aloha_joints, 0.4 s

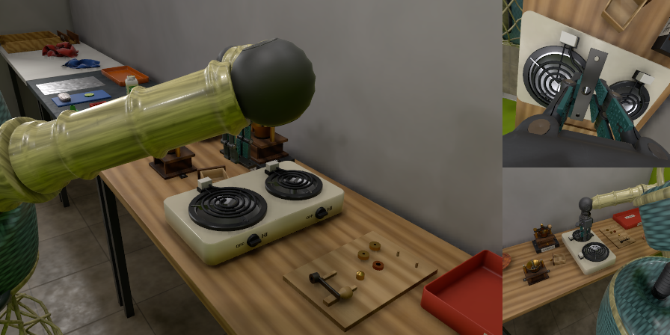R joints 118 46 65 114 106 79 -25, 667 -170 194, 0 0 -100, 100 -4 0, 26. Torso joints 631. Base. Camera 22 -1004 667, 57 69 -44, 77 -64 -1
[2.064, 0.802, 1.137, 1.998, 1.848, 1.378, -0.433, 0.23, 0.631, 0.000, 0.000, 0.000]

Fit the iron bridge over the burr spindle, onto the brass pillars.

[2.052, 0.598, 1.178, 1.935, 1.902, 1.327, -0.290, 0.00, 0.631, 0.000, 0.000, 0.000]
